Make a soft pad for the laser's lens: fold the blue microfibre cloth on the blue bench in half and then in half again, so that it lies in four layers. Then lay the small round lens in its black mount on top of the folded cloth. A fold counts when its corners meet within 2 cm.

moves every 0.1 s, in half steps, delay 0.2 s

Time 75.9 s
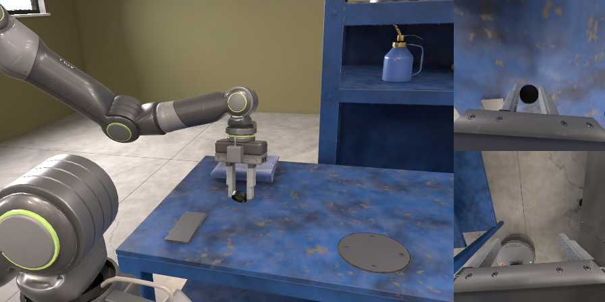C520 R469584314500600500471500404110e401555326 L504602461495597477592495461035e435559486

L486500519461486514500
L487500516461486514500
L489502512466486514500
L491504508471488510500
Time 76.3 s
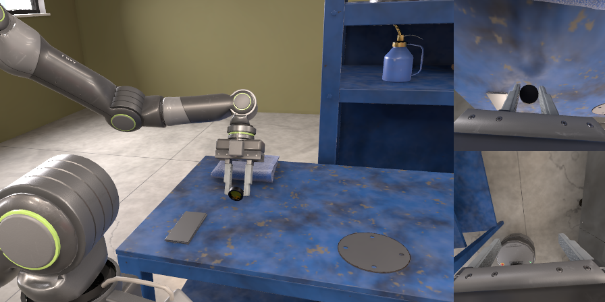C520 R469584314500600500471500404110e401555326 L502603465488585449596497474035e434555496

L491512508480494506500
L492518506488498503500
L493510500493500500500
hold
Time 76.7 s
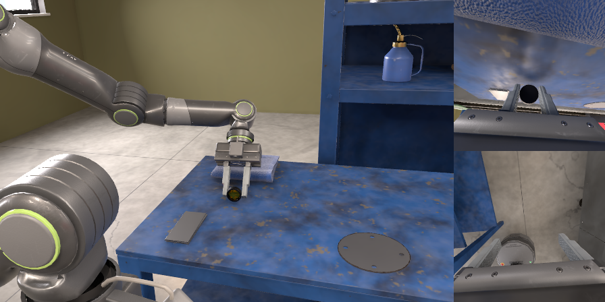C520 R469584314500600500471500404110e401555326 L501606468487572432598500481035e435553498

hold
hold
hold
hold
L493496497
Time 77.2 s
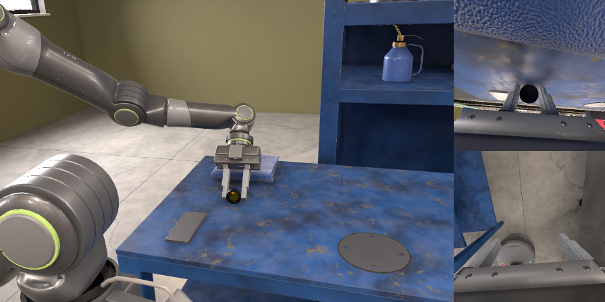C520 R469584314500600500471500404110e401555326 L501607468487571431598499481035e436553498

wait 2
L496496498
hold
L496496498500500500513
hold
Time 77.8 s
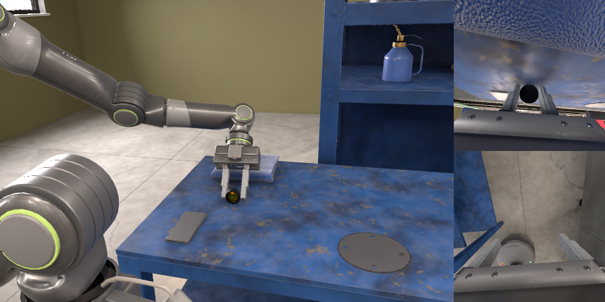C520 R469584314500600500471500404110e401555326 L500607468487571431598499481035e435553498

hold
hold
hold
hold
hold
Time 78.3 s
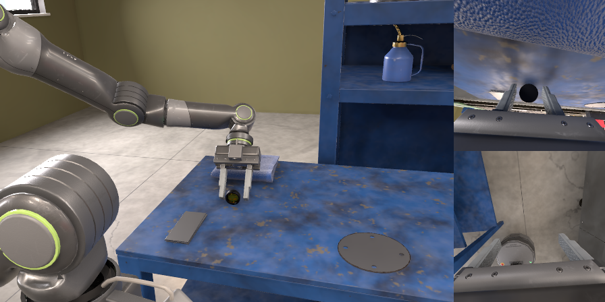C520 R469584314500600500471500404110e401555326 L500607468487571431598500481048e435553498

L496496498509500499500
L496496498519500497500
L495496496527500494500
L496494498534500494500
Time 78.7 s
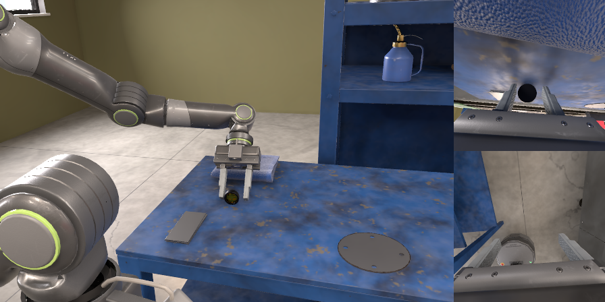C520 R469584314500600500471500404110e401555326 L500607468487573433598500481048e435553498

L496494498539500493500
L496494498540500492500
L496496498542500491500
L498496497542500491500
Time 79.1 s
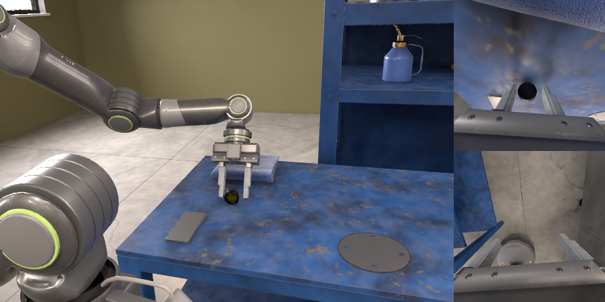C520 R469584314500600500471500404110e401555326 L500606468490588453598500481048e432557498

L498496497540500492500
L496496498540500492500
L496498498542500491500
L498498497542500491500
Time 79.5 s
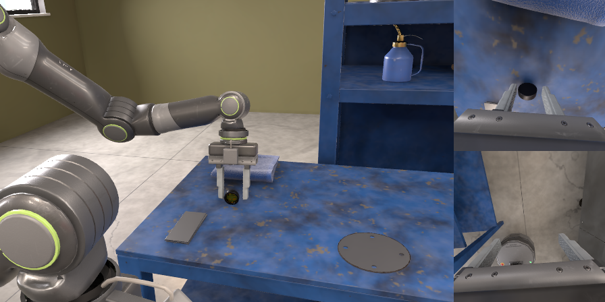C520 R469584314500600500471500404110e401555326 L500606467497598483598500481048e430562492

L498498497542500491500
L496498498542500491500
L496498498542500491500
L497500499542500494500
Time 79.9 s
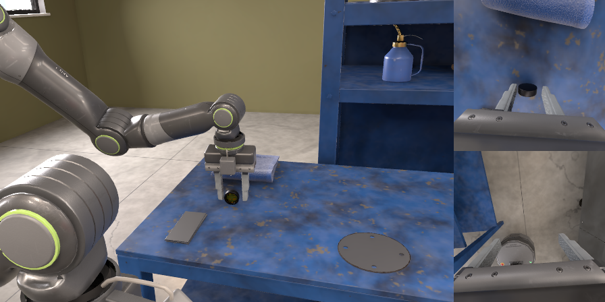C520 R469584314500600500471500404110e401555326 L500606467503599514598500481048e429566480

L497500499542500494500
L497500499542500491500
L497500499539500490500
L498500501536500493500
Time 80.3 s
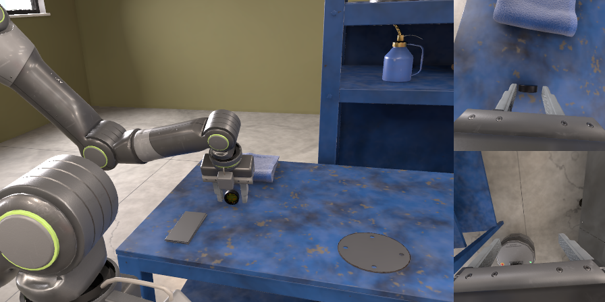C520 R469584314500600500471500404110e401555326 L500606466508589544598500481048e427570467

L498500501530500494500
L498500501521500495500
hold
L497498502
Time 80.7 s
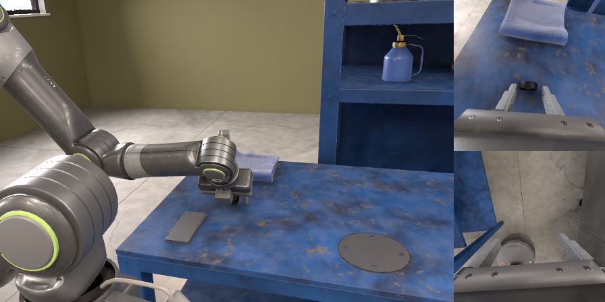C520 R469584313500600500471500404110e401555326 L500607466513574566598500481048e424571457

hold
hold
hold
hold
L498498501
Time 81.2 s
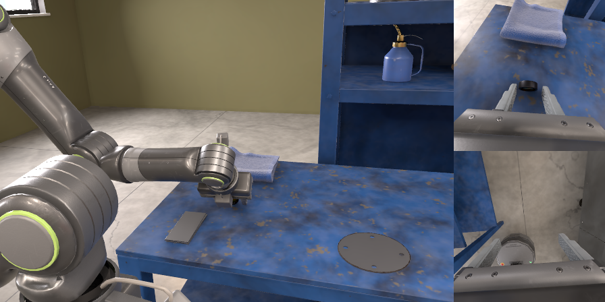C520 R469584313500600500471500404110e401555326 L500607466513571569598500481048e424571456

L499498503
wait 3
L496498501502500499493
hold
hold
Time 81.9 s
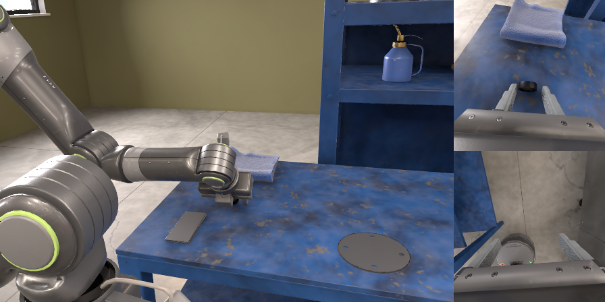C520 R469584314500600500471500404110e401555326 L500607466513571569598500481048e424571456

L498498501
L498498501500500500493
hold
L498498501500500500493
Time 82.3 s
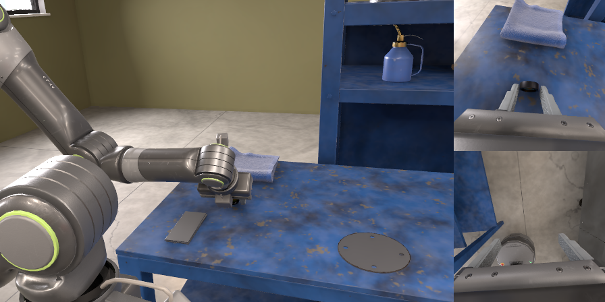C520 R469584313500600500471500404110e401555326 L500607466514570570598500481041e424571456

hold
L497498499500500500493
hold
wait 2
L497484502491498501500
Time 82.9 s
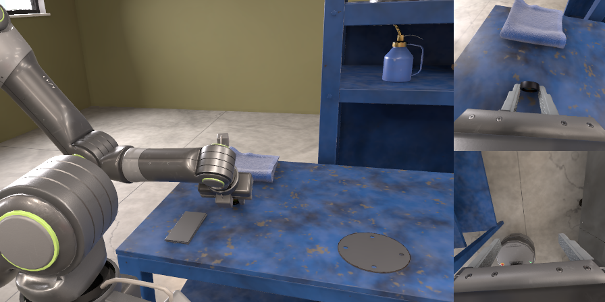C520 R469584314500600500471500404110e401555326 L500607466513570570598500481035e424571456

L498470504479494502500
L502464513472488502500
L503466522468484502500
L503474527462482501500
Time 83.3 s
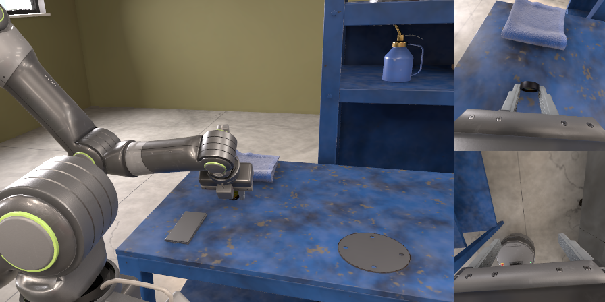C520 R469584313500600500471500404110e401555326 L500603467511577563599499484035e425571458

L505484528461480500500
L508488533463476499500
L507488536463476499500
L509488538462478497500
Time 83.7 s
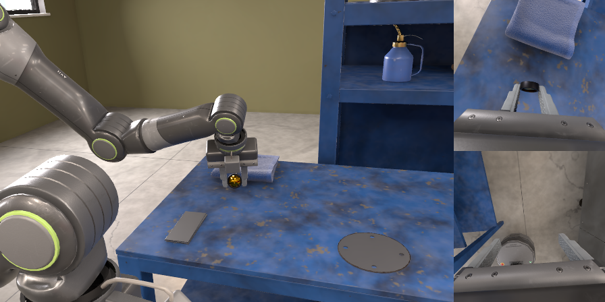C520 R469584314500600500471500404110e401555326 L502599473503592540600497499035e431566472

L507490539462478497500
L508490540462478497500
L508492540463476496500
L508494540464476490500
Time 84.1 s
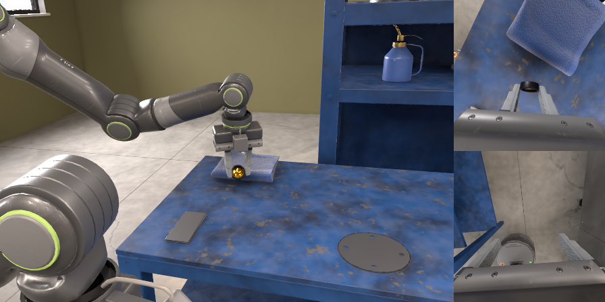C520 R469584314500600500471500404110e401555326 L504596482500599513598498518035e434559489

L508496540467476484500
L507498543468474481500
L509498545469474480500
L509498545469476480500
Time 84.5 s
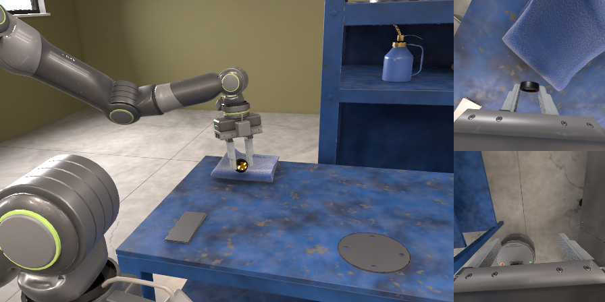C520 R469584314500600500471500404110e401555326 L507596491509599487593497537035e430554506

L509500545469476480500
L510500547469474482500
L510498547469474482500
L506500542470474481500
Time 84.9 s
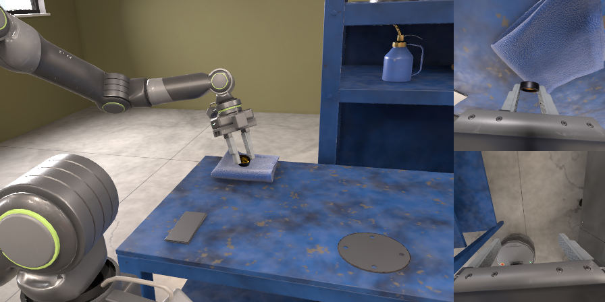C520 R469584314500600500471500404110e401555326 L509596502527591468583495556035e421550520

L506502537472476480500
L505510533476480482500
L505520528482486488500
L501526516490494492500
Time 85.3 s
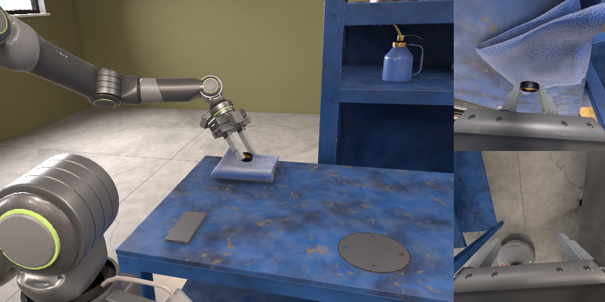C520 R469584314500600500471500404110e401555326 L512597512546577456570498571035e414548528

L501524504494498494500
L499514498
hold
hold
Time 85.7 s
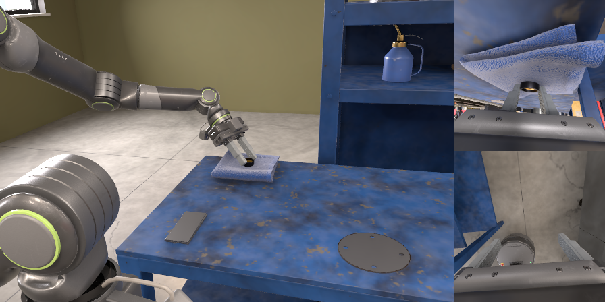C520 R469584314500600500471500404110e401555325 L513603515553570452567500574035e412550527

hold
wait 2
L495496496
hold
hold
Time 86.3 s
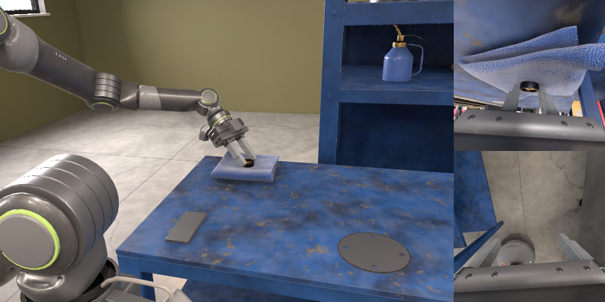C520 R469584314500600500471500404110e401555325 L513603515553571452567500574035e412550527

hold
L497498499502500499516
hold
hold
hold
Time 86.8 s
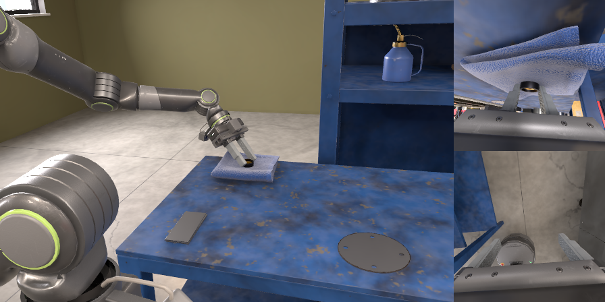C520 R469584314500600500471500404110e401555325 L512603515553571453567500574035e412551527

hold
hold
hold
hold
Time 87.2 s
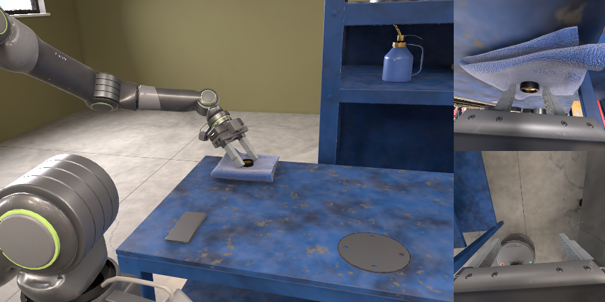C520 R469584314500600500471500404110e401555326 L512603515553571453567500574051e412551527

hold
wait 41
L494484499
L493464500
L486442505500500500503
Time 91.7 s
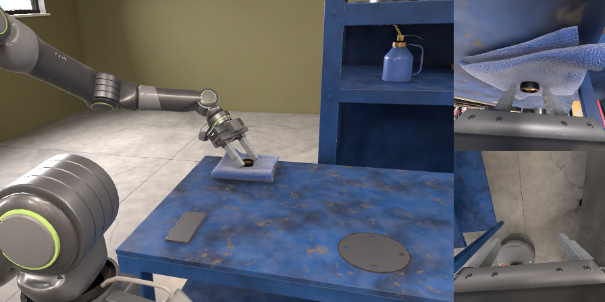C520 R469584314500600500471500404110e401555325 L512603515553571453567500574051e412551527

L475424505
L461418502500500500504
L450422498
L451436495
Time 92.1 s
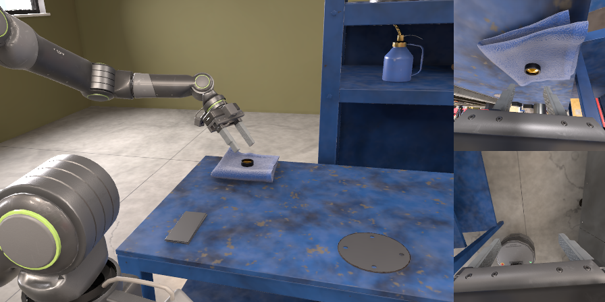C520 R469584314500600500471500404110e401555325 L509589516553571453567500574055e407545534

L461452492
L477470494
hold
hold
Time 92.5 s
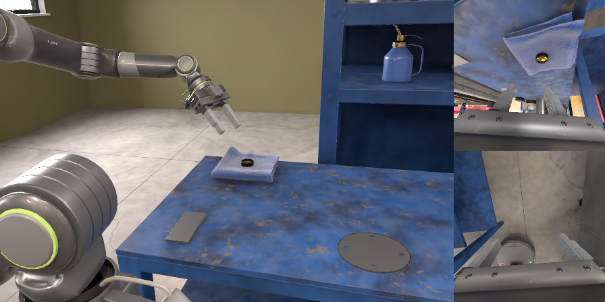C520 R469584314500600500470500404110e401555325 L500577515553571453567499574055e398531545

hold
hold
hold
hold
hold
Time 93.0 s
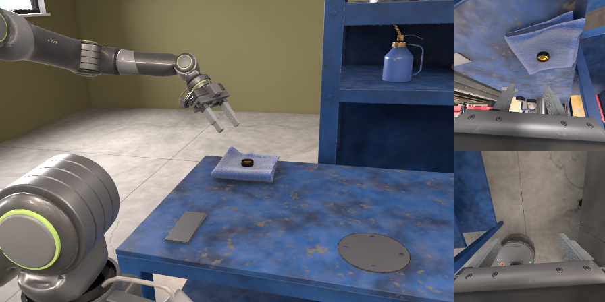C520 R469584314500600500470500404110e401555325 L500577515553571453567500574055e397530546

hold
hold
hold
hold
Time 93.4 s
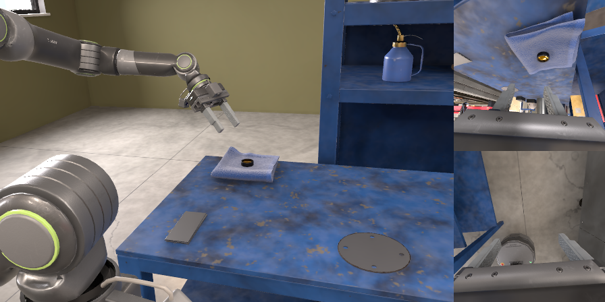C520 R469584314500600500470500404110e401555325 L500577515553571453567500574055e397530546

hold
hold
hold
hold
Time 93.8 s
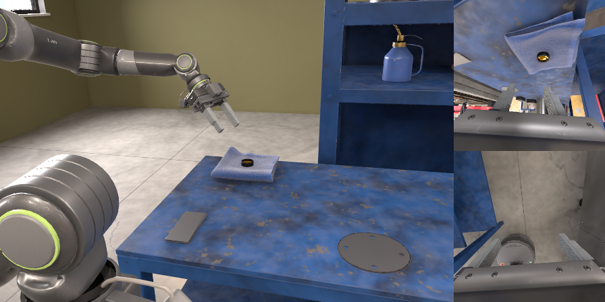C520 R469584314500600500470500404110e401555325 L500577515553571453567500574055e397530546

done
